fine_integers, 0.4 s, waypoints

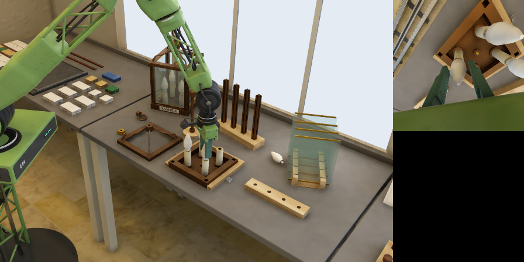R 793 133 109, 0 0 -100, -45 89 0, 42. Base. Camera 919 -1129 1029, -11 83 -54, 99 14 2
79298,13337,10863,-7219,30564,-11,4218,0,0,0

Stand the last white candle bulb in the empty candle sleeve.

79297,13334,12963,-7185,30574,3,4219,10,-12,0
